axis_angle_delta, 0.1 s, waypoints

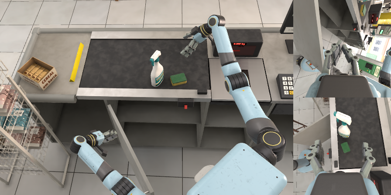R 695 -443 1178, 48 45 -75, 68 -73 0, 104. L 641 119 967, -2 -82 -58, -13 -57 81, 0. Camera -35 362 2305, 45 -32 -83, -66 -75 -7

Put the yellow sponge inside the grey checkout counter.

right position: 0.0 0.1 -1.9; rotation: 0.93 0.28 -0.22 0.4
left position: 0.1 0.0 -2.0; rotation: 0.99 0.07 0.12 0.7
